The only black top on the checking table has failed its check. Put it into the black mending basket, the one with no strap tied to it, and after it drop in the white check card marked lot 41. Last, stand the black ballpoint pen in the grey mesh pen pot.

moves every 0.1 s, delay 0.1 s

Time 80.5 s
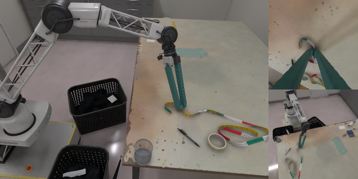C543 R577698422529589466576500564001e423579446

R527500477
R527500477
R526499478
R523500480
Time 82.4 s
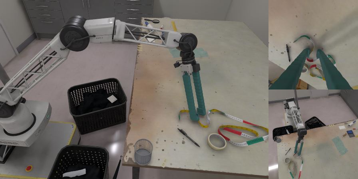C543 R595698407529589465577500564037e436593439

R496466491
R493465480
R488477465
R485492454
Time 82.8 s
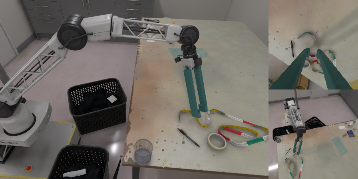C543 R593685401529589465577500564037e433589435

R483500449
R482501449
R482501450
R484502454
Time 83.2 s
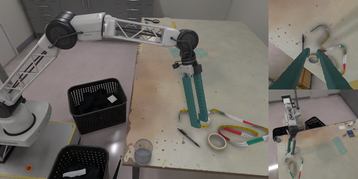C543 R586684380530589465576500565037e426582425

R487502464
R491500474
R495500487
R498500495
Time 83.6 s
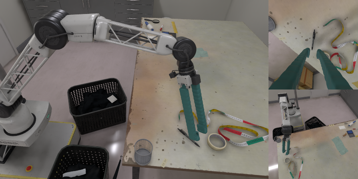C543 R581685367530589466576500565037e423579419

hold
hold
hold
R501509500
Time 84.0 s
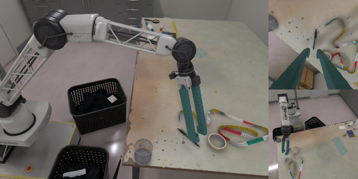C543 R581685366529589465576500564037e423579419

R501518500
R501522499
R501519500
R500517500
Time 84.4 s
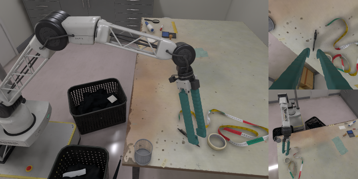C543 R581691366529589465577500564037e424580419

R500516500
R500513500
R500513500
R500508500
